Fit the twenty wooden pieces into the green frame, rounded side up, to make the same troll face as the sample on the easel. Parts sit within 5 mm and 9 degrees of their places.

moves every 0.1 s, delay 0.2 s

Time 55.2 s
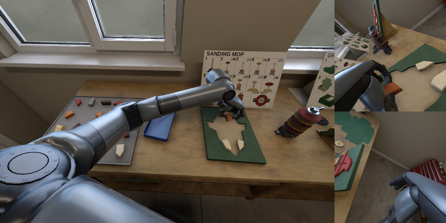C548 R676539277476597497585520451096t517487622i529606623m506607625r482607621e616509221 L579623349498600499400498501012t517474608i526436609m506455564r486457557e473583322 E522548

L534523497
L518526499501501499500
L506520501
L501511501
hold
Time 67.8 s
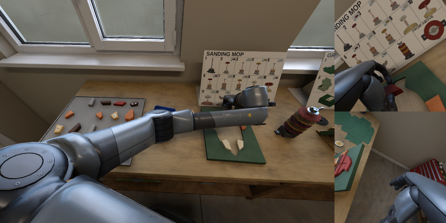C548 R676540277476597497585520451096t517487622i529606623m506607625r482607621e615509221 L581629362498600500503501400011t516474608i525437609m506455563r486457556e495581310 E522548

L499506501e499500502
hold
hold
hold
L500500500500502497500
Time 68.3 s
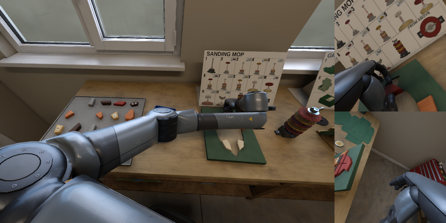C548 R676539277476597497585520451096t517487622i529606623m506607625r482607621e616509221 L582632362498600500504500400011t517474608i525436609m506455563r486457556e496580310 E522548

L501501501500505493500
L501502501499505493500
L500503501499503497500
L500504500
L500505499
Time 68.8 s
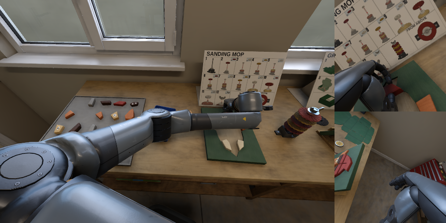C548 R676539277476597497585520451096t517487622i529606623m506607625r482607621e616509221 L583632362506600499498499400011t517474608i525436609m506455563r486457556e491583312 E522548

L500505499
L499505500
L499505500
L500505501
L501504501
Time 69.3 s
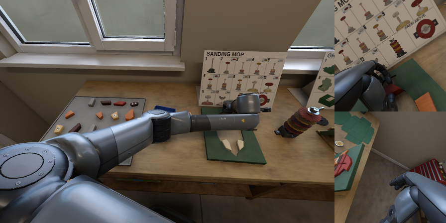C548 R676539277476597497585520451096t517487622i529606623m506607625r482607621e616509221 L583635362506600499497499400011t517474608i525436609m506455563r486457556e491584312 E522548

hold
L500502500
hold
hold
L500495500
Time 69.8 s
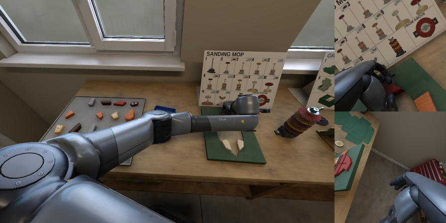C548 R676539277476597497585520451096t517487622i529606623m506607625r482607621e616509221 L583636363506600499497500400011t517474608i525436608m506455563r486457556e492584311 E522548

L500488500500500501500
L500482500
L499480500500500502500
L495483501
L489487503500499502500
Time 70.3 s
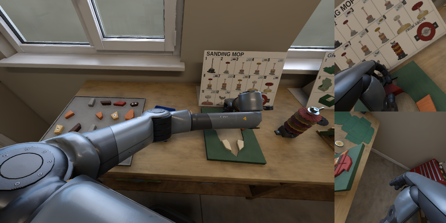C548 R676539277475597497585520451096t517487622i529606623m506607625r482607621e616509221 L583630363504600499498500400011t517474608i525436609m506455563r486457556e492582313 E522548

L479493506
L471496508500498502500i499506498e475505513
L465499510500498503500
L463499510500498503500
L465502509500498502500
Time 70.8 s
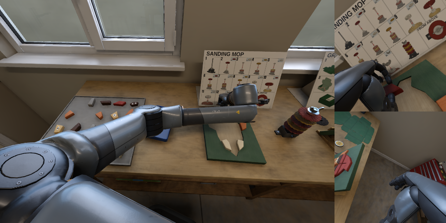C548 R676539277475597497585520451096t517487622i529606623m506607625r482607621e616509221 L570626366500600500500500400011t517473608i525436609m506455563r486457556e482584318 E522548

L469504509
L476508507500499501500
L484511504
L493512502
L498510501
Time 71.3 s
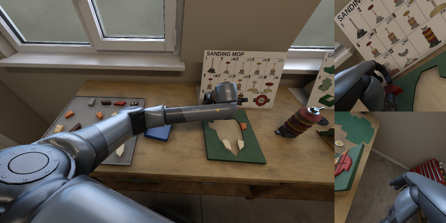C548 R676539277476597497585520451096t517487622i529606623m506607625r482607621e616509221 L556629370499600500502500400011t517473608i525436609m506455563r486457556e469588320 E522548

hold
hold
L500500499
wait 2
L500502500
L500504500
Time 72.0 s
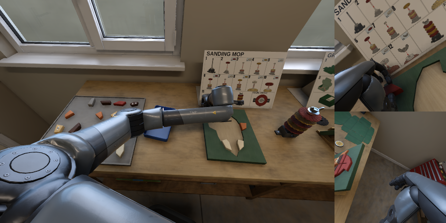C548 R676539277476597497585520451096t517487622i529606623m506607625r482607621e616509221 L555632370498600500502500400011t517473608i525436609m506455563r486457556e469589320 E522548

L500506499
L500506499
L500505499
L500504500
L500500500
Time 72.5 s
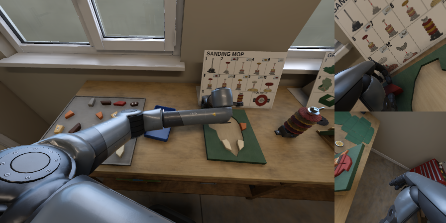C548 R676539277476597497585520451096t517487622i529606623m506607625r482607621e616509221 L555634370498600500502500400011t517473608i525436609m506455563r486457556e469590319 E522548

hold
hold
hold
hold
hold
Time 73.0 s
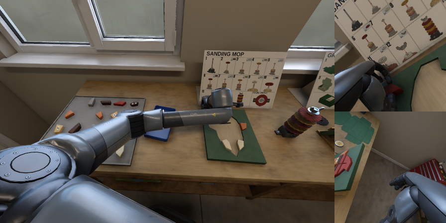C548 R676539277476597497585520451096t517487622i529606623m506607625r482607621e616509221 L555634370498600500502500400011t517473608i525436609m506455563r486457556e469590319 E522548

L500497500
L500493500
L502484500
L507475498
L522473494500499500500
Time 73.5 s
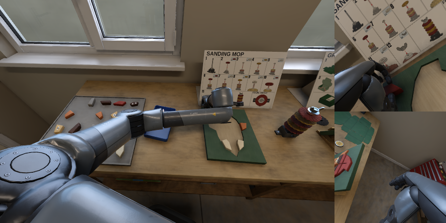C548 R676539277476597497585520451096t517487622i529606623m506607625r482607621e616509221 L555632370498600500502500400011t517473608i525436609m506455563r486457556e469589319 E522548

L536479490
L547490486
L551502485
L541513487
L527520491500500500500e527489486
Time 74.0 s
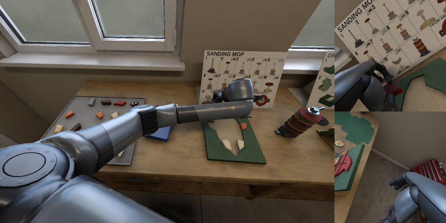C548 R676539277476597497585520451096t517487622i529606623m506607625r482607621e616509221 L572622365498600500503500400011t517473608i525436609m506455563r486457556e489581315 E522548

L513517496e513491495
L504510499e503496500
L500505500e499500501
hold
hold
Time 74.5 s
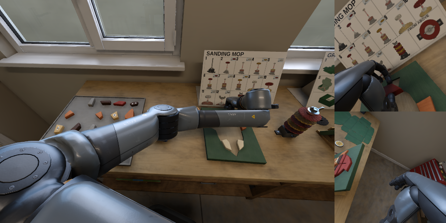C548 R676539277476597497585520451096t517487622i529606623m506607625r482607621e616509221 L583629362497600500503500400011t517473608i525436609m506455563r486457556e497578311 E522548

hold
L500501500500500499500
L499503500
L499504500501500499500
L500504500
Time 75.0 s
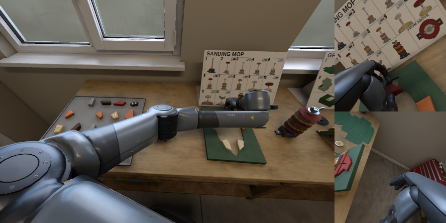C548 R676539277476597497585520451096t517487622i529606623m506607625r482607621e616509221 L582630362498600500503500400011t517473608i525436609m506455563r486457556e496578311 E522548

L500504500
L499505500
L499505500
L499505500
L500506500
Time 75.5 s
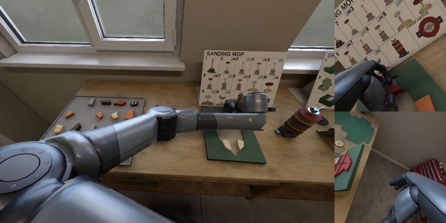C548 R676539277476597497585520451096t517487622i529606623m506607625r482607621e616509221 L582633362499600501503501400011t517473608i525436609m506455563r486457556e496580311 E522548

L501506500e501498500
L501505500e501497501
hold
hold
hold
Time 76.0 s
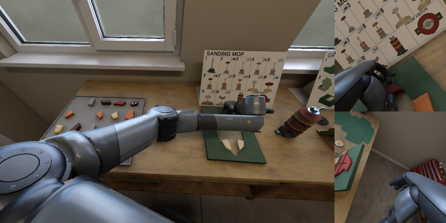C548 R676539277476597497585520451096t517487622i529606623m506607625r482607621e616509221 L583635362499600501503501400011t517473608i525436609m506455563r486457556e496579311 E522548

Lt500498499i500503499
L500501500t500499500i500501500
Lt500501500i500499500
L500500499t500502500i500498500
L500498500t500503500i500497500
L499494500t500503500i500497500
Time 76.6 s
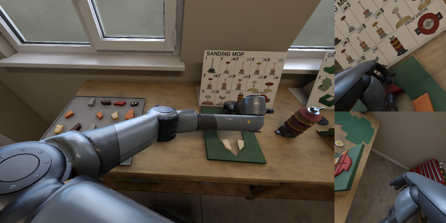C548 R676539277476597497585520451096t517487622i529606623m506607625r482607621e616509221 L583635362499600501503501400012t517474608i526436609m506455563r486457556e496579311 E522548

L498484500500499500500t501507500i501492500m500501503r500501503
L494475501500498500500t501505500m500500506r500502506
L482472503500496500500t500503500m500499507r500503507
L468475506499494500500m500500506r500501506
L454483510499492500500m500500505r500500504e462507520
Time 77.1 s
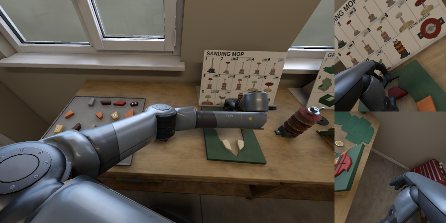C548 R676539277475597497585520451096t517487622i529606623m506607625r482607621e616509221 L581627362499600501505501400023t518481608i526427609m506456567r487459560e492578315 E522548

L443492512499490500500m500501504r500500503e455510518
L438498512499490501500r500500502e451513513
L437500512499491501500e451513509
L438501512499493501500m500500501e450511505
L438501512500494501500e449508502
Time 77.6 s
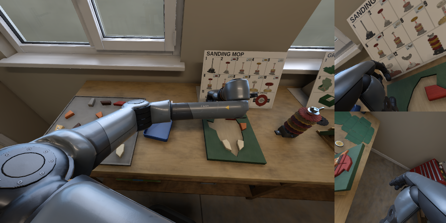C548 R676539277475597497585520451096t517487622i529606623m506607625r482607621e616509221 L553621368500600500521500402023t517481608i526426609m506456574r487460566e467584323 E522548

L437501512500495501500e449506499
L437501512499496501500e449503496
L438501513499496501500e449500493
L438501512e450497491
L439501512500498501500e450495488
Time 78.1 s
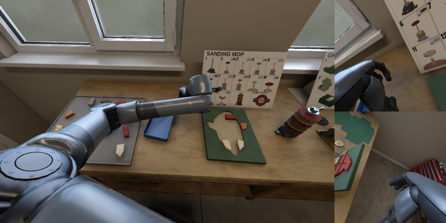C548 R676539277475597497585520451096t517487622i529606623m506607625r482607621e616509221 L520622374499600499530500405023t517481608i526426609m506456575r487460567e439587322 E522548

L439500512e451491485
L439500511e453488482
L439500510499499500500e455486479
L439500511e458483478
L439501511500499501500e461481477
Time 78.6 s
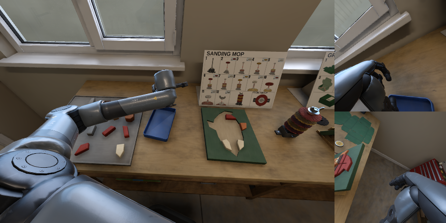C548 R676539277475597497585520451096t517487622i529606623m506607625r482607621e616509221 L487622381499600499533499406023t517481608i526426609m506456575r487460567e412582313 E522548

L442505510e466481477
L448510508500499500500e472482478
L461516506
L475520504500499500500
L488517502
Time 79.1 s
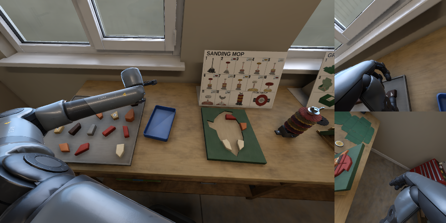C548 R676539277476597497585520451096t517487622i529606623m506607625r482607621e616509221 L456625386499600498535499406023t517481608i526426609m506456575r487460567e396573302 E522548

L496510501
hold
hold
hold
L501508501t500495500i499505500
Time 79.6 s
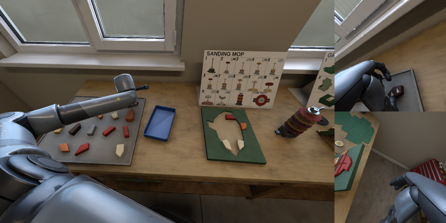C548 R676539277476597497585520451096t517487622i529606623m506607625r482607621e616509221 L451631387499600498535499406023t517481608i526426609m506456575r487460567e395574300 E522548

L501515501
L500517501i499505500
L499514501i499506500
L500508500t500499500i499505500
Lt500498500i499506500
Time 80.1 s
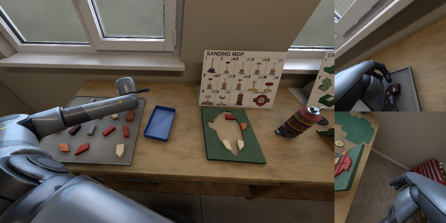C548 R676539277476597497585520451096t517487622i529606623m506607625r482607621e616509221 L451637387499600498535499406016t517476608i526432609m506456575r487460567e396577300 E522548

Lt500497499i499506499
Lt500496499i500506499
Lt500500499i500501499
Lt501498499i500502498m500500499r500500499
Lt501495498i500505497m500500497r500500497
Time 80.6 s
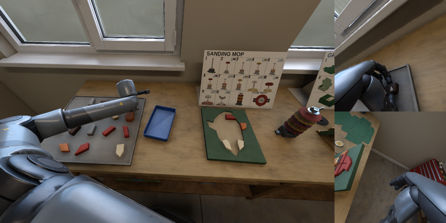C548 R676539277476597497585520451096t517487622i529606623m506607625r482607621e616509221 L451638387499600498535499406010t517474608i525439610m506456575r487460567e397577300 E522548

hold
Li499506498m500500497r500500497
Lm500500497r500500497
Lm500500497r500500497
L500498500m500500497r500500497
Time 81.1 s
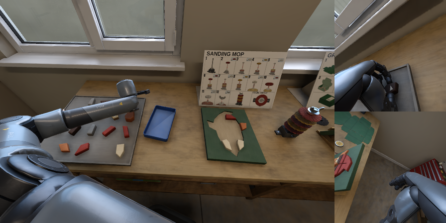C548 R676539277476597497585520451096t517487622i529606623m506607625r482607621e616509221 L451638387499600498535499406009t517472607i525438609m506456571r487460563e397577300 E522548

L500494500t500498499m500500497r500500497
L501483499m500500497
L504473497m500500497r500499498
L515468493501501500500t501498499m500500497r500499498
L528469488501503500500e504495508
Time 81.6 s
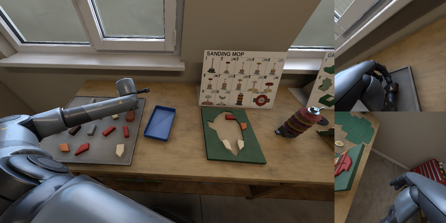C548 R676539277476597497585520451096t517487622i529606623m506607625r482607621e616509221 L452633387499600498535499406009t517472607i525438610m506456567r487460559e396575300 E522548

L542479482500505501500m500499498r500499499e511502513
L552490477499506501500m500499499e518511516
L557496474500507500500r500499500e523517516
L558499473500508500500e526518516
L558500473500509500500
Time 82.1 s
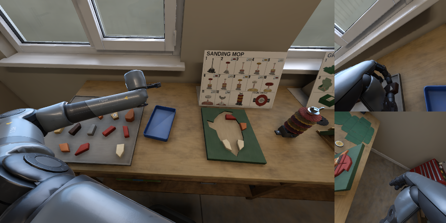C548 R676539277476597497585520451096t517487622i529606623m506607625r482607621e616509221 L472622378498600499528500404009t517472608i525438610m506455564r487458557e403578307 E522548

L558500473500510500500
L558500472499510499500
L557500472499509499500e538513515
L557500472500509500500e541511515
L557499472500508500500e544510513
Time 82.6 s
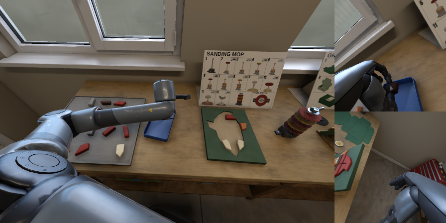C548 R676539277476597497585520451096t517487622i529606623m506607625r482607621e616509221 L504622363498600500511500401010t517472608i525438610m506455564r487458557e422587316 E522548

L557500471500507499500e547509510
L558500471500506499500e550507507
L557500471499505500500e553504505
L557500472499504500500
L557500472
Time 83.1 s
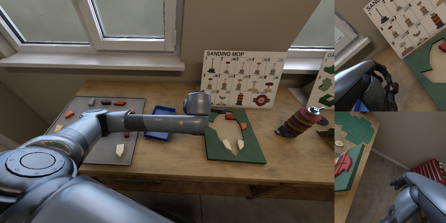C548 R676539277476597497585520451096t517487622i529606623m506607625r482607621e616509221 L535622347498600500497500400010t517472608i525438610m506455564r487458557e448591321 E522548

L557501472500499499500
L555505472500497499500e556492491
L550510474500496499500e550479496
L537517481500496499500e536477499
L523521489500497499500e523482500
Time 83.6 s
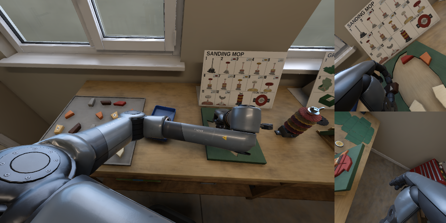C548 R676539277476597497585520451096t517487622i529606623m506607625r482607621e616509221 L565623332498600500498500400010t517472608i525438610m506455564r487458557e479587317 E522548

L510518496e510491500
L502510499
L499504500
hold
hold
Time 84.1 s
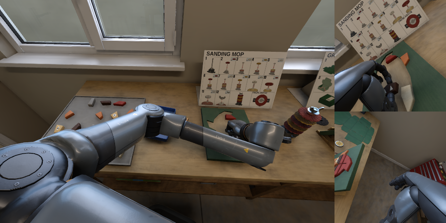C548 R676539277476597497585520451096t517487622i529606623m506607625r482607621e616509221 L574631327499600500502501400010t517472608i525438610m506455564r487458557e485583317 E522548

hold
L500501501
L499503501501499501500
L499504500501499502500
L500505500
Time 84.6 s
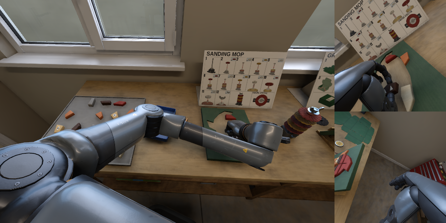C548 R676539277476597497585520451096t517487622i529606623m506607625r482607621e616509221 L574632328498600501502501400010t517472608i525438610m506455564r487458557e485583317 E522548

L500505499
L499504497
L500504497
L500505498
L500505499
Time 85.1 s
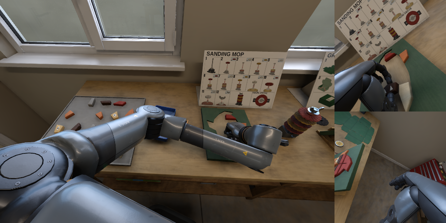C548 R676539277476597497585520451096t517487622i529606623m506607625r482607621e616509221 L574635327497600501502501400010t517472608i525438610m506455564r487458557e486584316 E522548

L500505499
L500504499
L499502500
hold
hold
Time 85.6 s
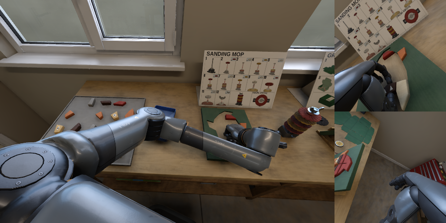C548 R676539277476597497585520451096t517487622i529606623m506607625r482607621e616509221 L574637327497600501502501400010t517472608i525438610m506455564r487458557e486585315 E522548

hold
L500500500t500499500i499504498
L500501500t500499500i500501500
Lt500501500i500499500
Lt500502500i500498500
Lt500503500i500498500
Lt500503501i500497500
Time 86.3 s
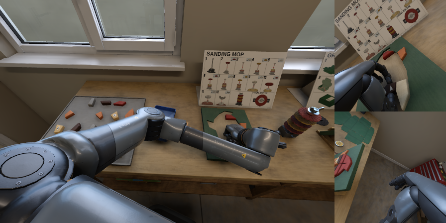C548 R676539277476597497585520451096t517487622i529606623m506607625r482607621e616509221 L574637327497600501502501400011t517473608i525437610m506455564r487458557e485585315 E522548

R500499500 L500499500t500507500i501492500m500501503r500501503
R500495500e500496500 L500495500t500511502i501487499m500500506r500501505e500494501
R499488500e500488500 L500487500t500509500m500500506r500502506e500486501
R499480500e500481500 L500480500m500500506r500501505e500480501
R499474500e499478501 L499475499t500501499m500500505r500501504e500478501
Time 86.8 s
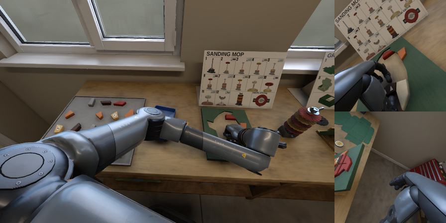C548 R676539277475597497585520451096t517487622i529606623m506607625r482607621e616508221 L574637327497600501502501400026t517483609i526426610m506456568r487459561e485583315 E522548

R500474499e499478502 L499475500m500501504r500500503e500478501
R500477500e499479501 L500478500m500501503e500480500
R500481500e500480500 L500480500e500481499
R500481500e500480499 L500480500m500500501r500500501e500480500
R500482500e501481499 L500482500e500480500
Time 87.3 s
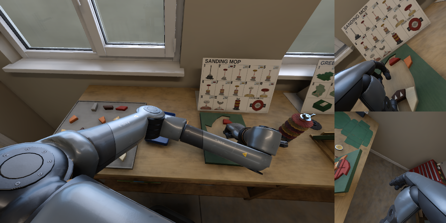C548 R676537277476597497585520451096t517487622i529606623m506607625r482607621e615507221 L574635327497600501502501400030t517485608i527422609m506456574r487460566e486583316 E522548

R499487500e501483497 L500488500e500483499
hold
L500499500
R501500500
hold
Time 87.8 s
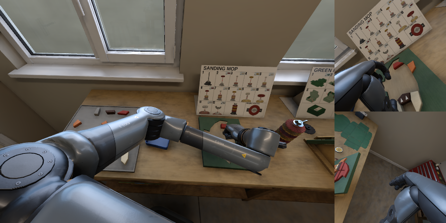C548 R676539277476597497585520451096t517487622i529606623m506607625r482607621e616509221 L574637327497600501502501400030t517485608i527422609m506456575r487460567e486585315 E522548

hold
L499498503
L499497508500502500500
L499493520500505500500
L498488533500507499500
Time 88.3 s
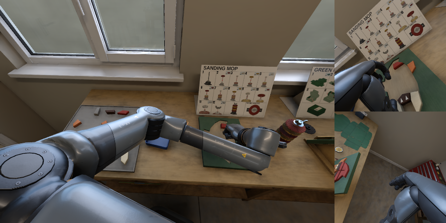C548 R676539277476597497585520451096t517487622i529606623m506607625r482607621e616509221 L574636328497600501502501400030t517485608i527422609m506456575r487460567e485584316 E522548

L493484545500509499500
L486483551500512500500e474482520
L478484552500512500500e467481521
L472485550500512499500
L466485546500512499500
